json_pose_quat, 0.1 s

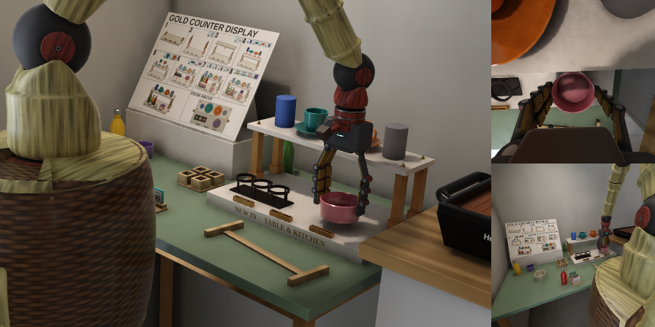R 475 -391 57, 0 0 -100, -27 -96 0, 86. Base. Camera -961 -854 635, 85 41 -32, 45 -89 5
{"arm": {"position": [0.475, -0.391, 0.057], "rotation": [0.001, 0.990, -0.138, 0.000], "gripper": 0.086}, "base": [0.000, 0.000, 0.000]}

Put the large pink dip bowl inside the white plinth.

{"arm": {"position": [0.475, -0.391, 0.050], "gripper": 0.084}}
